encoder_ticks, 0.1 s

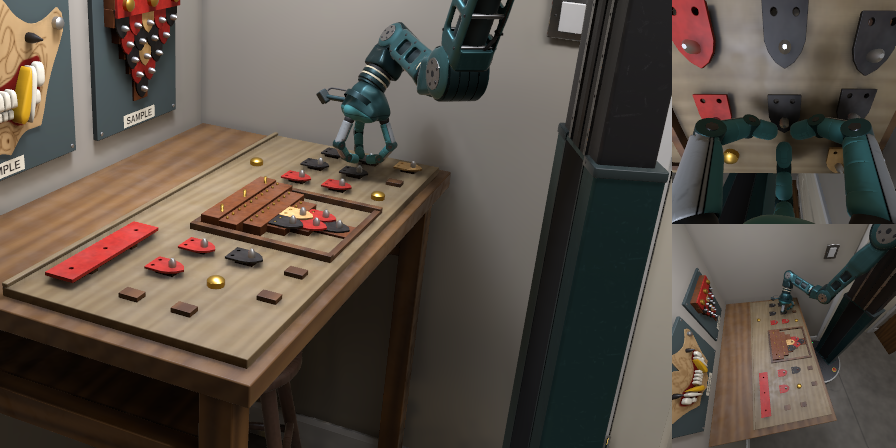R joints 72 15 81 39 -108 79, 255 -323 48, 0 0 -100, -79 -62 0, 18, tips 0 -17 136, 15 9 136, -15 9 137. Torso joints 811. Base. Camera 329 1295 601, -2 -92 -39, -100 -1 7
2867,2220,2972,2497,821,2942,18,0,-17,136,15,9,136,-15,9,137,811,0,0,2048

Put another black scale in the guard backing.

2863,2225,2931,2491,851,2922,18,0,-17,136,15,8,136,-15,9,137,811,0,0,2048
